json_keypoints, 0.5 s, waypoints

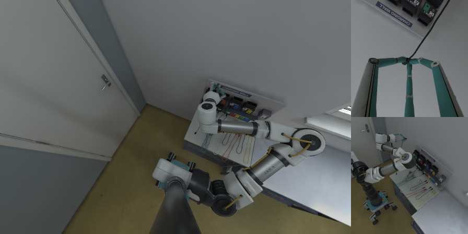R 570 -13 1360, 91 0 -41, 0 100 0, 4, tips 0 -17 197, 2 3 198, -4 2 200. Base. Camera 36 11 1942, 38 18 -91, 41 -91 -1
{"arm": {"points": [460.7, -13.5, 1409.3, 570.3, -25.1, 1360.4, 570.3, -1.3, 1360.5], "thumb": [0.0, -16.6, 196.8], "index": [2.0, 3.0, 198.4], "middle": [-4.1, 2.2, 200.2]}, "base": [0.0, 0.0, 0.000]}

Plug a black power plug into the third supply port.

{"arm": {"points": [460.8, -11.5, 1409.4, 570.4, -49.3, 1360.4, 570.4, 26.7, 1360.5], "thumb": [0.0, 14.2, 184.2], "index": [-37.1, -22.0, 171.4], "middle": [39.9, -22.8, 170.2]}, "base": [0.2, -24.9, 0.001]}
